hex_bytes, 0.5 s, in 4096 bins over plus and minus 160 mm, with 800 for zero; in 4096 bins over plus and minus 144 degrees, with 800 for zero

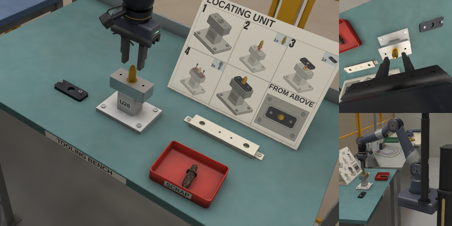R -19 548 792, 0 100 0, -86 0 51, 36. Base. Camera 723, 9 67 74, 99 -13 0

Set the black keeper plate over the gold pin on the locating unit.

8A9BE27F78018015E07D2800800800
